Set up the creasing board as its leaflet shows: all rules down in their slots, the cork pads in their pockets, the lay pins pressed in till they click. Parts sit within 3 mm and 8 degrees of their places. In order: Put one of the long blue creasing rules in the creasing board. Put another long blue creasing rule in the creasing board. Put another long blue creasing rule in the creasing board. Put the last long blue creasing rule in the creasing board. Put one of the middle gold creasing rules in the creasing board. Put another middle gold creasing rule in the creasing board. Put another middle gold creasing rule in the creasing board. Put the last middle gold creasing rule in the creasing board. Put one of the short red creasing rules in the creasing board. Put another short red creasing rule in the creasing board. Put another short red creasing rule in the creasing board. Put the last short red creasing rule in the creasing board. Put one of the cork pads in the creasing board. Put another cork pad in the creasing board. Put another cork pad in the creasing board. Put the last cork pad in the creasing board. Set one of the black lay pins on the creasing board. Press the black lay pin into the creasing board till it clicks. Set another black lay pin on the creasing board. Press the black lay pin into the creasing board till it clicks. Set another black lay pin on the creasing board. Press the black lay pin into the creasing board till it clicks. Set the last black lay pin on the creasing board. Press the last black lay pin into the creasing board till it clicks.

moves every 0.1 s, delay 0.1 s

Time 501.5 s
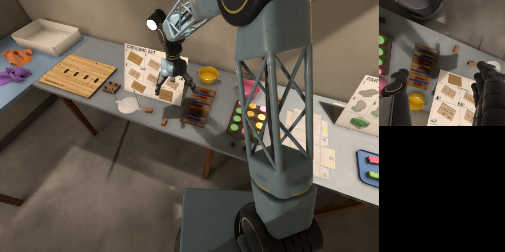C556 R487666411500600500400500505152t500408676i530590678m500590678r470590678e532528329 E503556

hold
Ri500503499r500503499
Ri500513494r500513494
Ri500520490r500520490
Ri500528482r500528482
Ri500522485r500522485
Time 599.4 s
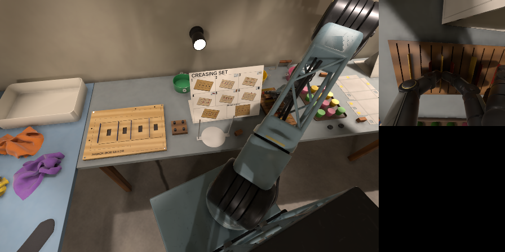C556 R640723426499600504480496598000t500488676i530622660m500509677r470618663e601563363 E475556

R500488500t500510495i500492506r500495504
R500481500i500492506r500498502
R499480500t500510496i500492506
R500486500i500492505r500499500
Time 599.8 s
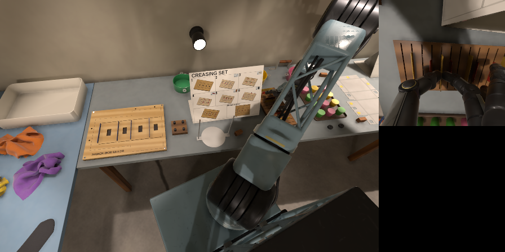C556 R640717426499600504480496598000t500489675i530612667m500508677r470609669e600560362 E475556

R501494500i500495503r500499501
Ri500499501r500497502
Ri500497502r500495503
Rr500497501
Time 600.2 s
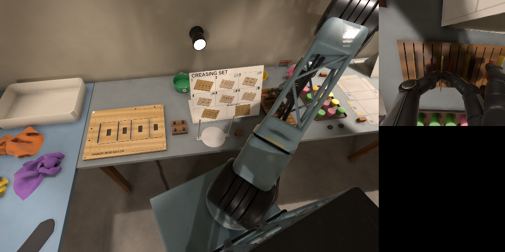C556 R640715426499600504480496598000t500488675i530607671m500508677r470608671e599558361 E475556

Ri500499501r500499501
Ri500500499r500498501
R499500500i500501499r500496502
Rr500501499
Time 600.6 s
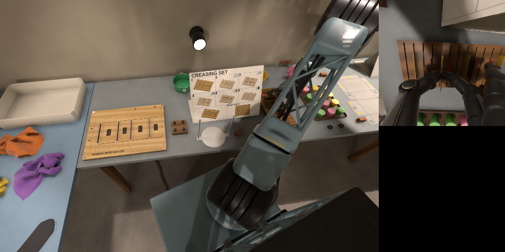C556 R640715426499600504480496598000t500488675i530604672m500508677r470604673e599558361 E475556

Ri500496502
hold
hold
R497488496i500496502
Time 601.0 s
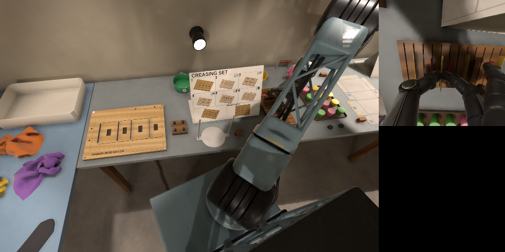C556 R640715426499600504480496598000t500488675i530601674m500508677r470602674e599558361 E475556

R494475491
R489462483
R486458476
R483456471i500498501m500484493
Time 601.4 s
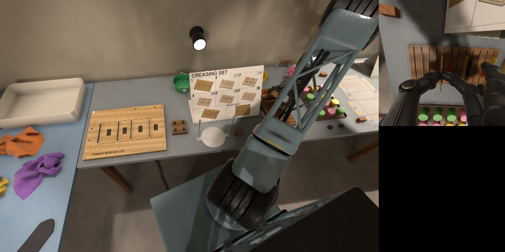C556 R637704422499600504480496598000t500489675i530598675m500508677r470602674e596550356 E475556

R481457466
R479458464500501500500
R478459464
R476460464
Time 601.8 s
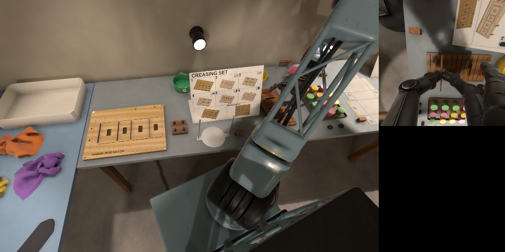C556 R629687408500600505481495598000t500488675i530597676m500508677r470602674e587533343 E475556

R473462465
R468465466499500500500
R463468468
R458473471
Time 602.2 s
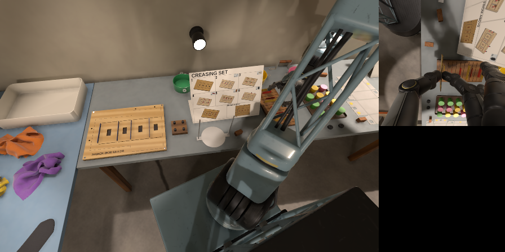C556 R617672394500600505481495598000t500488675i530597676m500508677r470602674e575519327 E475556

R453477475
R450482478500501500500
R447485481
R445488483
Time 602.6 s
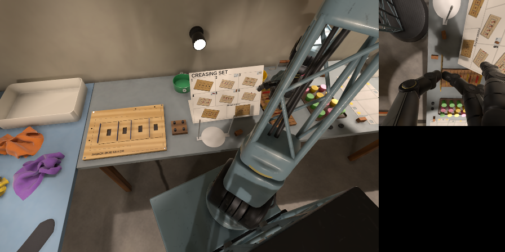C556 R598663384501600506482494598000t500488675i530597676m500508677r470602674e561509313 E475556

R444491485
R443495487
R442497489500500501500
R442498491
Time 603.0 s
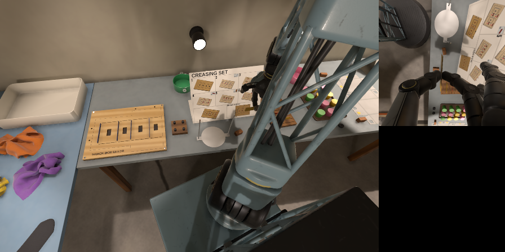C556 R575660378501600506482494598000t500488675i530597676m500508677r470602674e549505302 E475556

R443499492500501500500
R442499492
R441500492
R442500493501500501500
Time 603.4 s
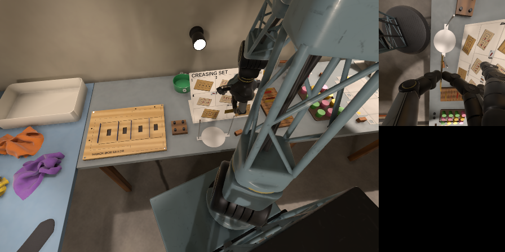C556 R552659374502600506483494598000t500488675i530597676m500508677r470602674e541503295 E475556

R442501493
R442502493
R442503493500500501500
R442505494
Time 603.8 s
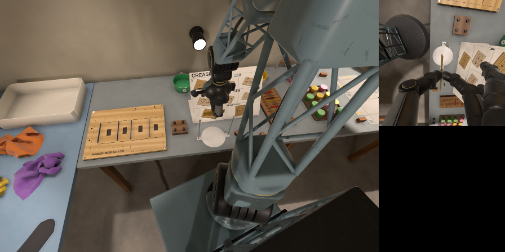C556 R528660371502600507483493598000t500488675i530597676m500508677r470602674e537502292 E475556

R442506495501500501500
R442508496
R442509496
R442511496500501501500
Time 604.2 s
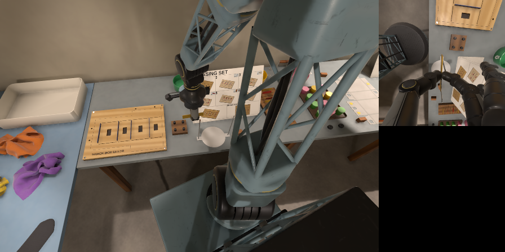C556 R504662369503600508483492598000t500488675i530597676m500508677r470602674e533503296 E475556

R443512497e487507531
R443514497e484509534
R443515498501500500500e480511534
R443517498e474513533
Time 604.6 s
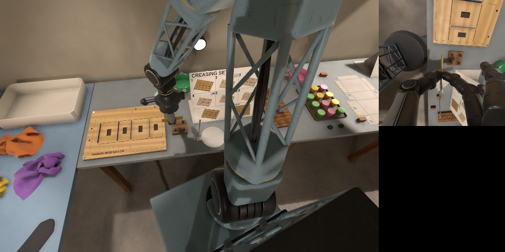C556 R481668367503600508484492598000t500488675i530597676m500508677r470602674e527506308 E475556

R444517499
R445519500
R446520500
R446522500
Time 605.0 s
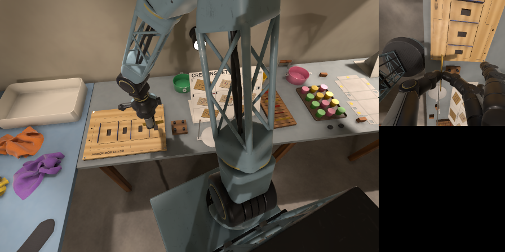C556 R458675367504600509484492598000t500488675i530597676m500508677r470602674e515512321 E475556

R446522500501501501500
R447523501
R447523501
R448523502
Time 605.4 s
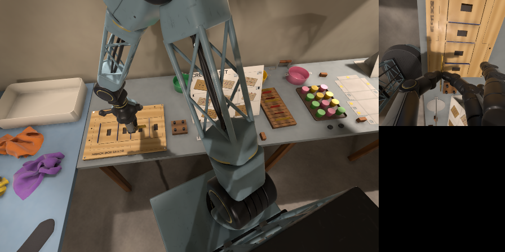C556 R436684367504599509485492599000t500488675i530597676m500508677r470602674e498521331 E475556

R447523501501500500500e460528515
R447523502
R447524501
R448525502501500501500
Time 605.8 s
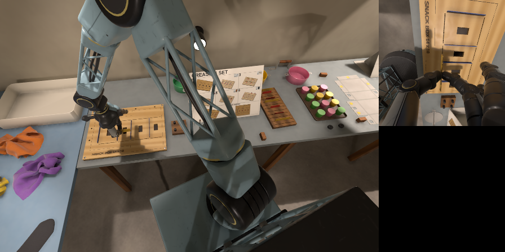C556 R415694368505599509485491599000t500488675i530597676m500508677r470602674e481533338 E475556

R450526501
R456530501
R463532501501501501500
R476529501e476528505
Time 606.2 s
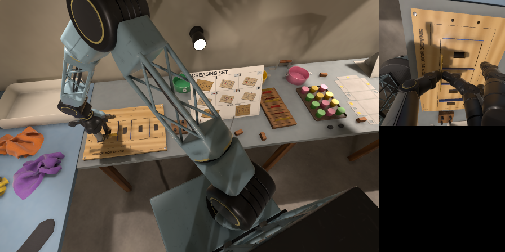C556 R395706368506599510485491599000t500488675i530597676m500508677r470602674e465547341 E475556

R486523501501500501500e484520505
R495515501
R498510500
R500506499
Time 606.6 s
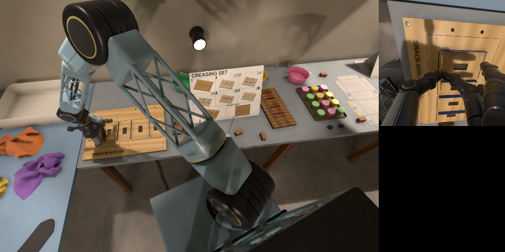C556 R389715368505599511486490599000t500488675i530597676m500508677r470602674e457556342 E475556

R500503500
R501501501
hold
hold
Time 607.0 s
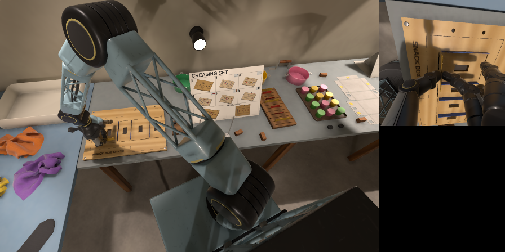C556 R389717368505599511486490598000t500488675i530597676m500508677r470602674e456557342 E475556

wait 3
R501504497501499500500
R502508495502499500500
R502509496
R500506499
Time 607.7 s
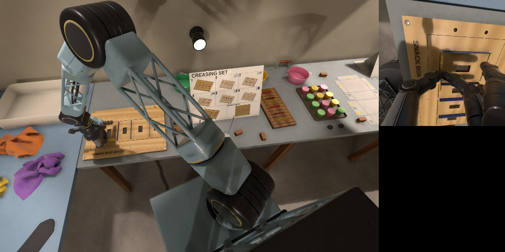C556 R390718367505599512485489598000t500488675i530597676m500508677r470602674e455558341 E475556

R500504500
R500503500
R499503499
R498504499
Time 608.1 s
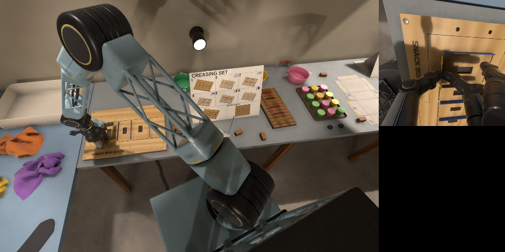C556 R390720367505599513485488598000t500488675i530597676m500508677r470602674e454559341 E475556

R499504499500500502500
R501504500500500503500
R501502500500500503500
hold
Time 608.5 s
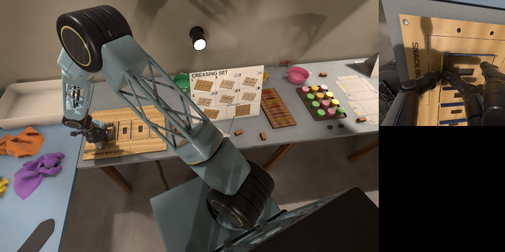C556 R389722367503599513485488598000t500488675i530597676m500508677r470602674e453559341 E475556

hold
R500500500
Rt500507497m500487494r500504497
Rt500502499m500496498r500502499
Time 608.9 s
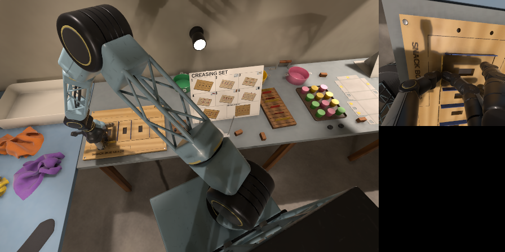C556 R389722367502599513485488598000t500488675i530597676m500508677r470602674e453559341 E475556

Rt500499500m500501500r500501500
hold
Rt500499500
Rt500499500m500501500r500499500
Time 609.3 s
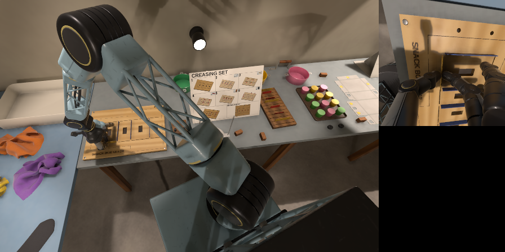C556 R389722367502599513485488598000t500487676i530597676m500510677r470602674e453559341 E475556

R501500501t500497500i500505497m500503500r500504498
Rt500494500i500513493m500506500r500510493
Ri500517490r500515490
Rt500494500i500516490r500512491
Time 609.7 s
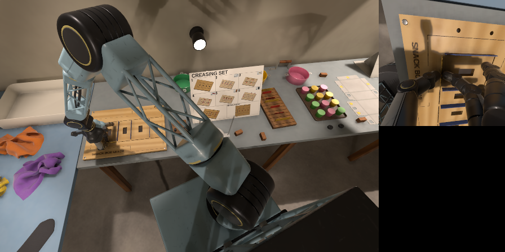C556 R390722367501599513485488598004t500485675i530601674m500513677r470606672e454559341 E475556

R500499500i500512491r500512491
R500494500t500496501i500510492m500501501r500506495
R501488500t500500501i500509492m500500501r500509492
R505479500t500499500
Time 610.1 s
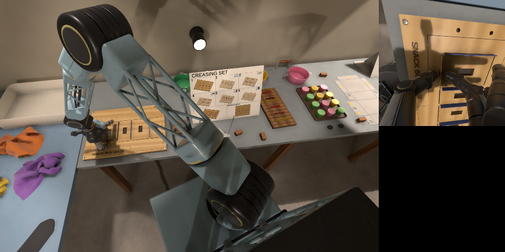C556 R390722367502599513485488598013t500480676i530618662m500516678r470618663e454559341 E475556

R510472501t500507498i500501499m500491497r500503497
R518463501t500502500i500502499m500498500r500504496e527471499
R526457501t500502500m500499500r500504496
R534455502t500506498i500498502m500491497r500503498
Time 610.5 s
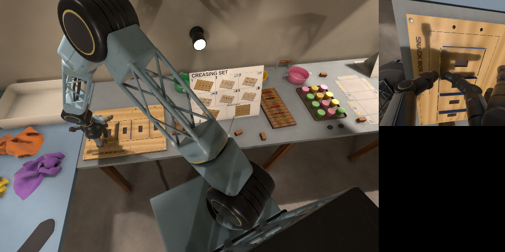C556 R394711367501599513485488598006t500482675i530623658m500512677r470620661e461550339 E475556

R539458502499499500500t500501500i500500499m500501500r500505496
R543461502t500501500i500500499m500498500r500504496
R547463504i500502498m500505502
R548464503t500500501r500502498
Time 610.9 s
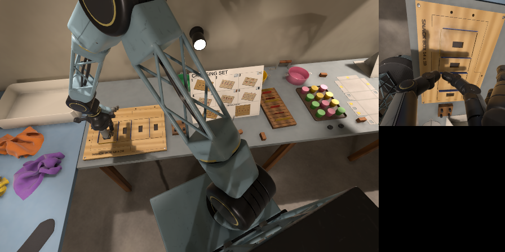C556 R409693368500599513485487598003t500484675i530623658m500511677r470623658e477534336 E475556

R548465503498500499500r500503497
R549467504r500503497e547474488
R550469505r500505496e547476486
R552472505r500503497
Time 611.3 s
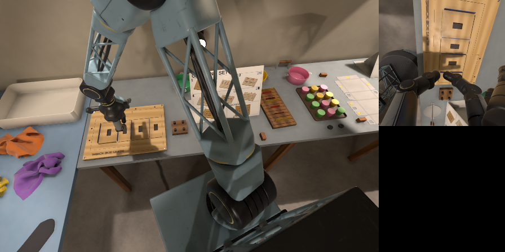C556 R428679369500599512485489598005t500484676i530625656m500513678r470621660e496521330 E475556

R553474505499500499500r500505496
R554477505r500501499
R556480506
R557483506499500499500
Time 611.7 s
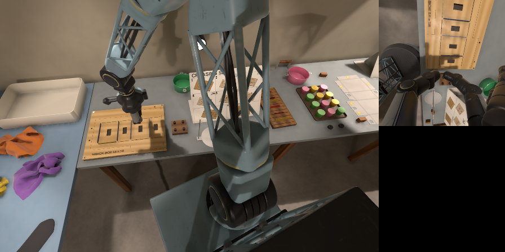C556 R449668371500599511484489598005t500484676i530625656m500513678r470625656e513512321 E475556

R557486507498499499500r500502498
R557489507
R557491508
R558492507
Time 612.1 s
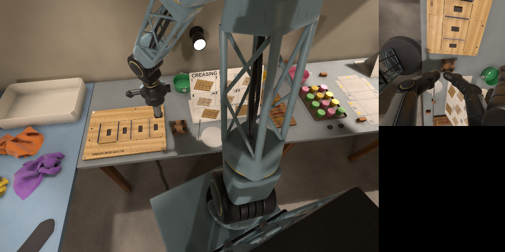C556 R473662374500600510483491598005t500484676i530625656m500513678r470622659e526507310 E475556

R558494507
R559497508499500500500
R558498508
R559499508499500499500
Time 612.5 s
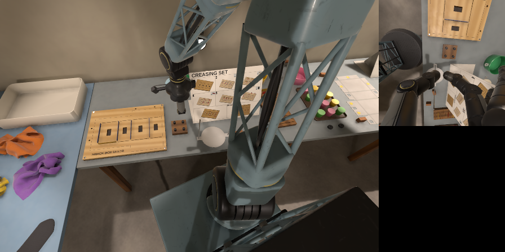C556 R496659377500600509483491598005t500484676i530625656m500513678r470622659e532504302 E475556

R558500508
R558500508
R559500508499500499500
R559500508
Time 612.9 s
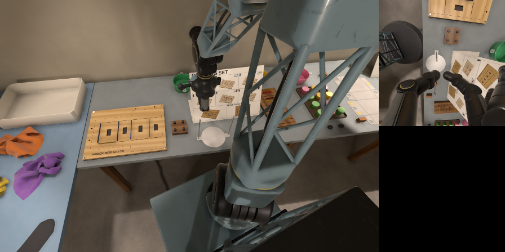C556 R520659380499600508483492598005t500484676i530625656m500513678r470622659e537504299 E475556

R558501509
R558502509500499499500
R558504508e519503512
R557506509499500499500e522505515
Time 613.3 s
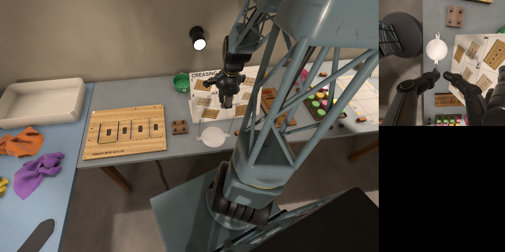C556 R544660384499600507482493598005t500484676i530625656m500513678r470622659e542504301 E475556

R559508510
R559511511
R556512511
R555515511500499499500
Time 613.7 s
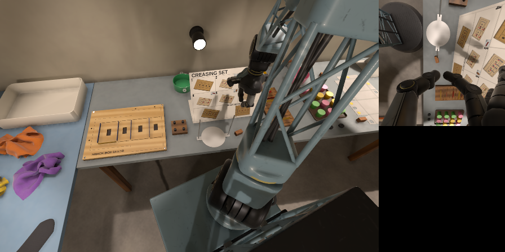C556 R568663388499600506482494598005t500484676i530625656m500513678r470622659e551507308 E475556

R555517512
R554520512499500500500
R552523512
R551526513500500499500
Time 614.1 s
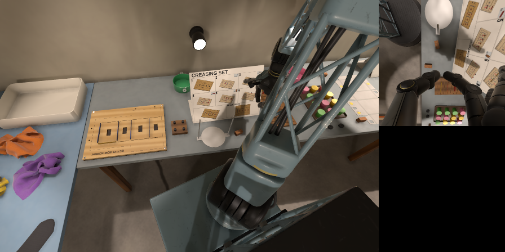C556 R590670392499600505481495598005t500484676i530625656m500513678r470622659e564512319 E475556

R549529514
R547531514500500499500
R546533514
R546534514
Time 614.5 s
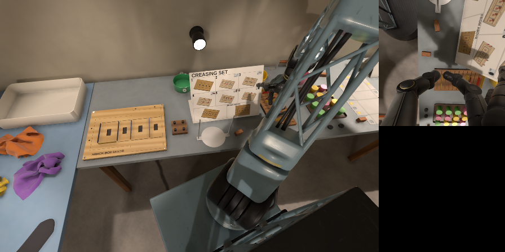C556 R611681398499600504481496598005t500484676i530625656m500513678r470622659e579522330 E475556

R545534514e538531521
R544535514500499499500
R542537514
R536539513
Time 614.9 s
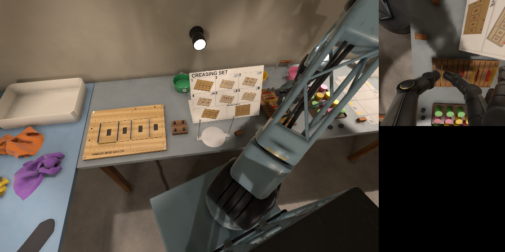C556 R629696403499600503481496598005t500484676i530625656m500513678r470623659e594535340 E475556

R530538510
R521532507
R512525505
R504516503
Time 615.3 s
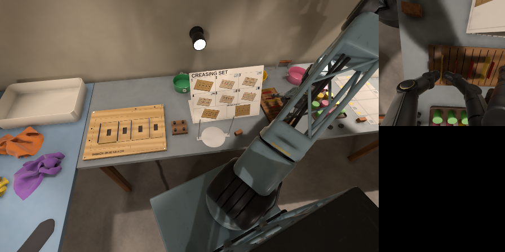C556 R643711407499600503480497598005t500484676i530625656m500513678r470623659e605549347 E475556

R501509501
hold
R499501500
hold
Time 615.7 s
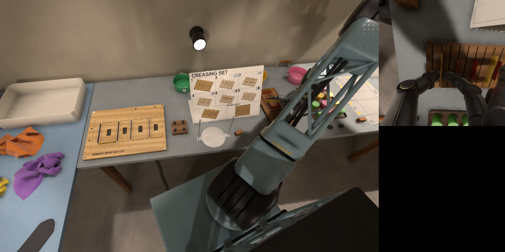C556 R644716408499600504480496598005t500484676i530625656m500513678r470622659e607552349 E475556

hold
R499500500
hold
R499501500
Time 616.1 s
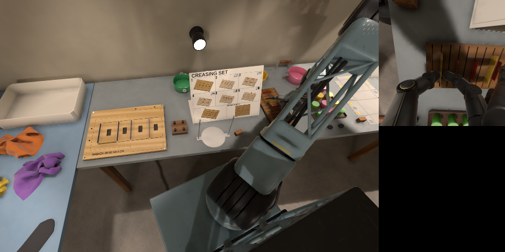C556 R644716408500600504480496598005t500484676i530625656m500513678r470623659e607552349 E475556

R500507500
R500514500500501501500
R500517500
R500516499
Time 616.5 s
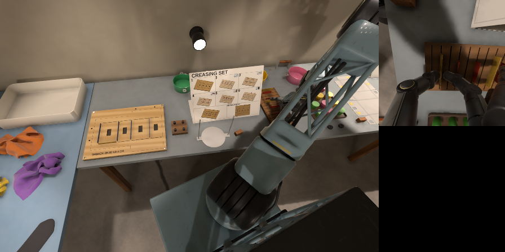C556 R644720408499600504481496598005t500484676i530625656m500513678r470623659e608554350 E475556

hold
R499503500
hold
R500501500t500501500m500499500r500502498
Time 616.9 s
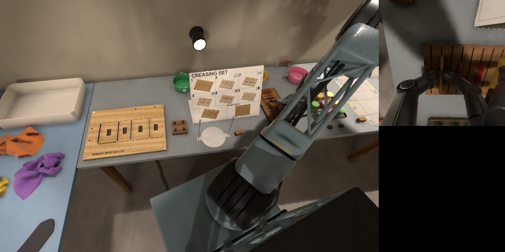C556 R644723408499600504481496598005t500485676i530625656m500513678r470622659e610557351 E475556

Rt500505500m500495500
hold
Rm500495500
R500500500t500501500m500499500
R500495500t500504498i500497503m500492496r500501499
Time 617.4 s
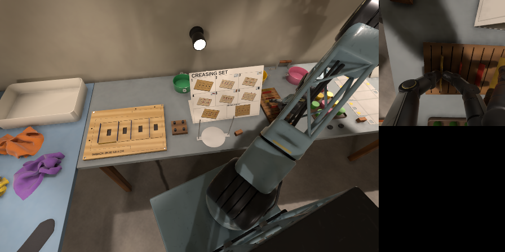C556 R644723408499600504481496598000t500487676i530625656m500510679r470622660e610557351 E475556

R499489500t500508496i500493506m500486493r500498502
R499482500t500511495i500493506m500483491r500494505
R500480499i500492506m500484492r500492506
R501485500i500492506r500491507
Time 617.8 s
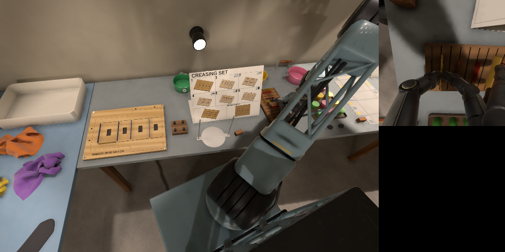C556 R643718408499600504481496598000t500488675i530619662m500508677r470618663e608554350 E475556

Ri500492506m500484493r500493505
Ri500492505r500493505
Ri500492505r500496502
R499498499i500492505r500497502
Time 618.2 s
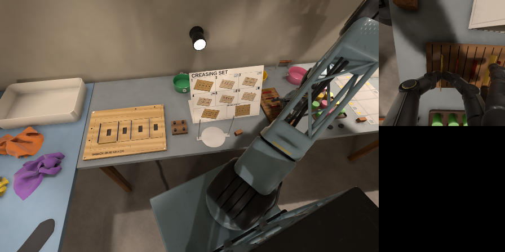C556 R644715408499600504481496598000t500489675i530609668m500508677r470609670e607552348 E475556

R496488499i500492505
R491475499i500492505r500496502
R484461498i500493504r500497502
R478453496
